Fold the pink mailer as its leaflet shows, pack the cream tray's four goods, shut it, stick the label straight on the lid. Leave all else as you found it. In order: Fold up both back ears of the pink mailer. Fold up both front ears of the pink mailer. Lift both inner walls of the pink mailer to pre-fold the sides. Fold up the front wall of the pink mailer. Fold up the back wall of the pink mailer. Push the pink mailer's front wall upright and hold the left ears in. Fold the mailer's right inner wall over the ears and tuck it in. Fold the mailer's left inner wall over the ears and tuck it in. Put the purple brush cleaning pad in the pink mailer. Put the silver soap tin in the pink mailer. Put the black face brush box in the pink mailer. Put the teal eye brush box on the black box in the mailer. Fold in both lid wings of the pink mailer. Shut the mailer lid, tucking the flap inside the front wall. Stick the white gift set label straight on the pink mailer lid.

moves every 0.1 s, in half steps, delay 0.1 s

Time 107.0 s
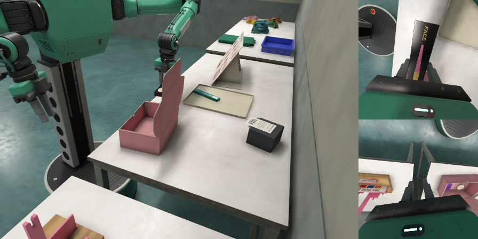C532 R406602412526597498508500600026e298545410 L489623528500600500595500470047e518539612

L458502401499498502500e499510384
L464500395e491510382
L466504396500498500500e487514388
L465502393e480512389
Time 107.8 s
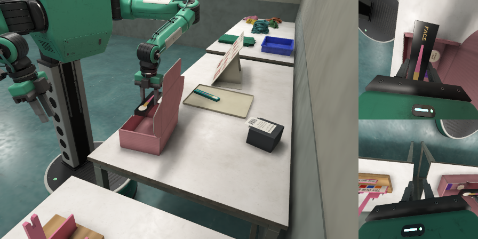C532 R405602412526597498508500600026e298545410 L473625485500600501596500472047e512543565

L482500453e477510453
hold
hold
hold
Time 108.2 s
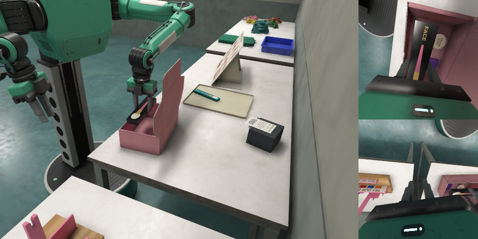C532 R405602412526597498508500600026e298545410 L469625473500600501596500473047e508544554

hold
hold
L501498503
hold
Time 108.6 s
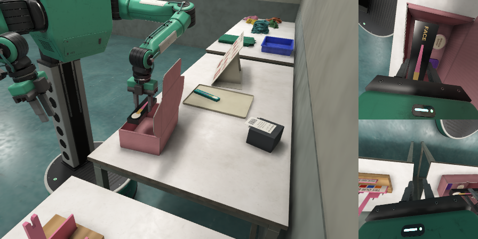C532 R405602412526597498508500600026e298545410 L469625473500600500596500473047e508544554

hold
hold
hold
L499540509
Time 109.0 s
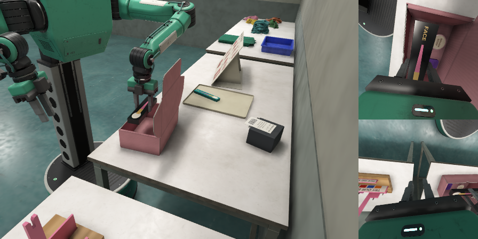C532 R405602412526597498508500600026e298545410 L469625473500600500596500473047e508544554

L499584513
L499608513e493564493
L500600507e489556488
L498570503e489544488
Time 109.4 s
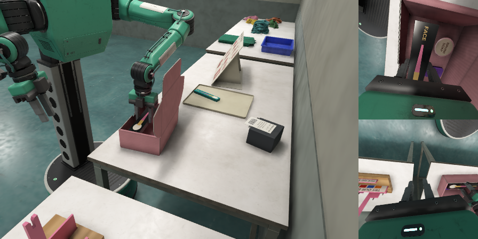C532 R406602412526597498508500600026e298545410 L469642475500600500596500473047e507553554

L498540503e493528493
L498518503e496510495
L500510504e498506499
hold
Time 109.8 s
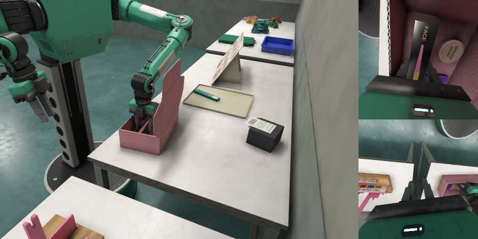C532 R405602412526597498508500600026e298545410 L469651475500600500596500473047e506559552

hold
L499498502
hold
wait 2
L499496502500500500509
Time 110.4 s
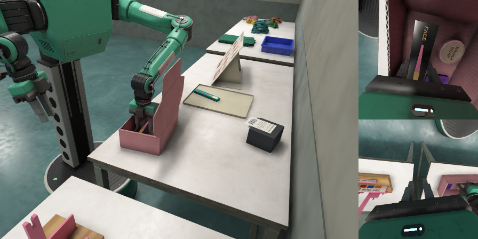C532 R405602412526597498508500600026e298545410 L469651475500600500596500473047e506559552

L499488502
L501450503
L501410503
L502388504e514436516
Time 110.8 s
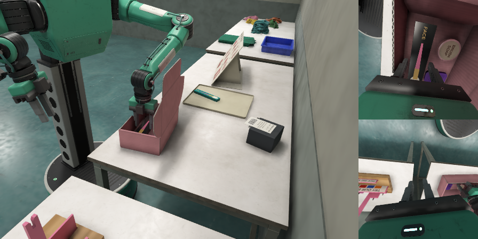C532 R406602412526597498508500600026e298545410 L469645475500600500596500473056e506557553

L503392511500498500500e513436517
L514422537500490500500e521452539
L529456567502482501500e528470565
L543480590502476501500e533482584
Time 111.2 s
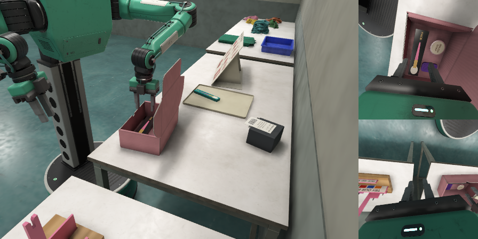C532 R405602412526597498508500600026e298544410 L471626480500600500597500477056e510545558

L545490601500472500500e534488601
L545496606500472500500e529492608
L547498607500472500500e523492611
L549498603500472500500e515492608
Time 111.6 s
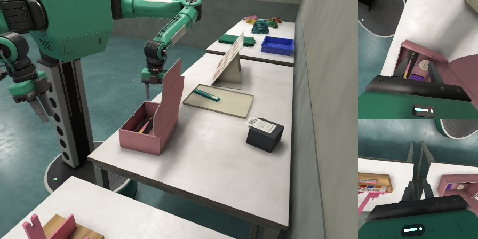C532 R406602412526597498508500600026e298544410 L481624500500600500600500496056e516542578

L551498600500470500497
L556500596502472501496
L561504592502472501500
L567508589500472500497e491498598
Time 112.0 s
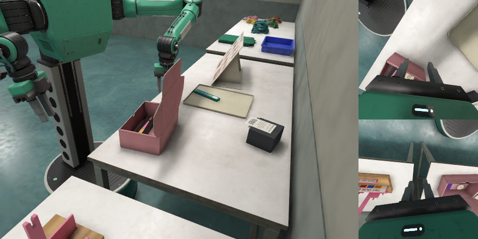C532 R405602412526597498508500600026e298545410 L492624520500600500599500517052e519541602

L572510585500472500500
L576512578501472498500
L580516576501472498500
L581516574500472500500
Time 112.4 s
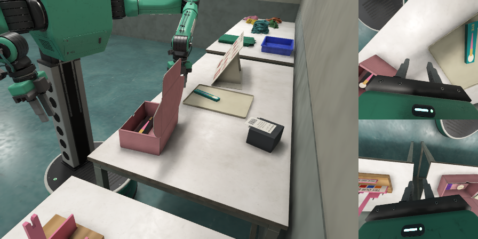C532 R405602412526597498508500600026e298544410 L507627537500600500593500537049e516541623

L584516573500472500500
Re504502498 L584516573501472498500e482504552
L585516572501472498500e482502543
L585516572500470500500e483504539
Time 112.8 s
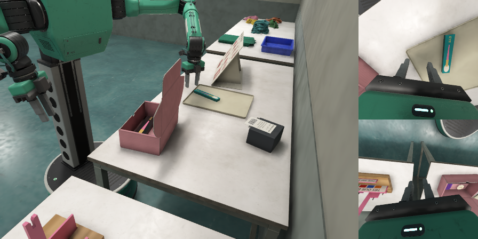C532 R406602412526597498508500600026e298544410 L525631552500600500583500555049e511543637

L582516572500472500500
L584516573501472498500
L578516568501474498500
L549508542500484500500
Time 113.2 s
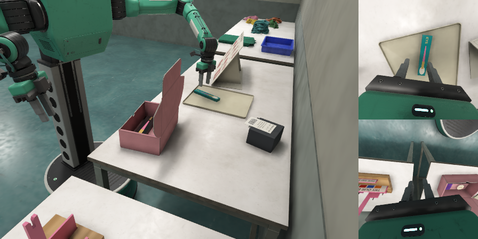C532 R406602413526597498508500600026e298545410 L543634567500600500570500571049e508545645

L517502515500494500500
hold
hold
hold
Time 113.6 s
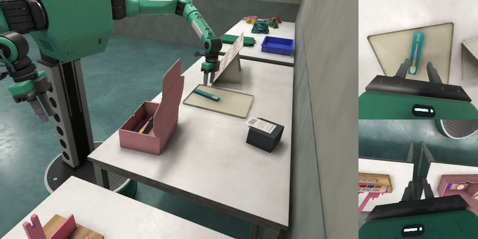C532 R406602412526597498508500600026e298544410 L547635570499600500567500575049e507546647

hold
L497498501
L496498500
hold
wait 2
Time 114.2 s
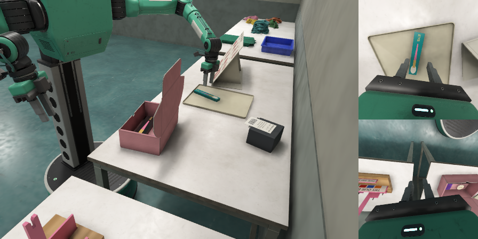C532 R406602412526597498508500600026e298544410 L547635570500600500567500574049e507545647

L495540492500500500503e511508479
L492580486500500500497e518520464
L493580489500502500497
L498550496500500500497
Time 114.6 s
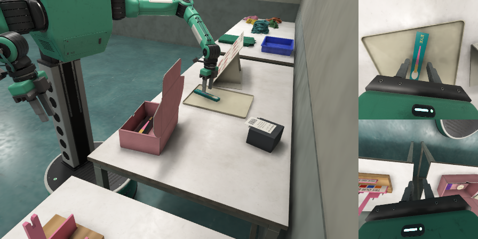C532 R406602412526597498508500600026e298545410 L546646568499600500567500574047e509547643

L499526502
L498514503499500497497
hold
L497502501500500500497
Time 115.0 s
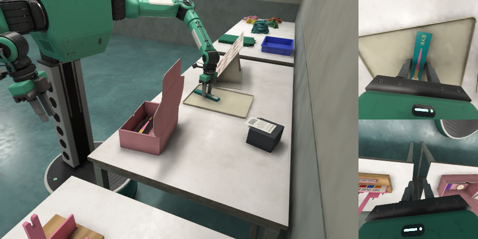C532 R406602413526597498508500600026e298545410 L546651568500600500567500574041e510550641

hold
L499500502500500500497
hold
L497498501500500500497
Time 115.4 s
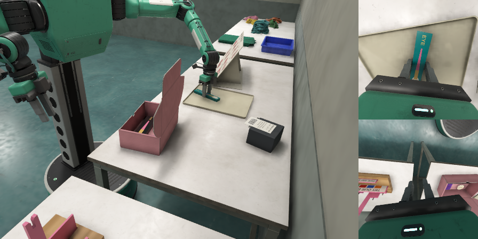C532 R406602412526597498508500600026e298545410 L546652568500600500567500574035e510551641

L497498501
L497494501500500500497
L499468502
L498440499
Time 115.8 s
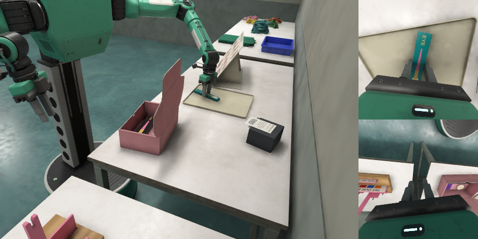C532 R406602412526597498508500600026e298545410 L546651568500600500567500574031e510551641

L492420495500502500500
L478416486500506500500e495470516
L452434470500514500500e498474503
L429460456500522500500e506484487
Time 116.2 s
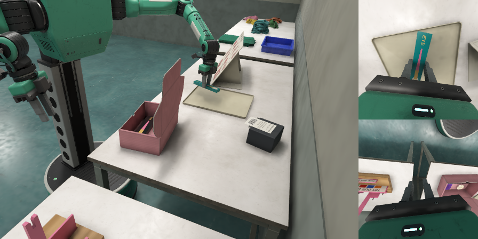C532 R406602413526597498508500600026e298545410 L543635566500600500569500572031e508546645

L414476444500526500500e510490480
L409480441500526500500e515492469
L407482442499528502500e516496463
L407482442499528502500e519494455
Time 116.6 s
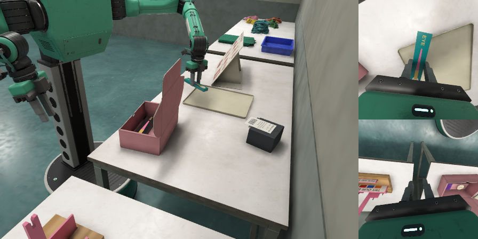C532 R406602412526597498508500600026e298545410 L525630554500600500581500558031e509543641

L408482443500526500500e520494449
L410480439500526500500e522492438
L412484438499528502500e522494431
L416484434499528502500e522492419
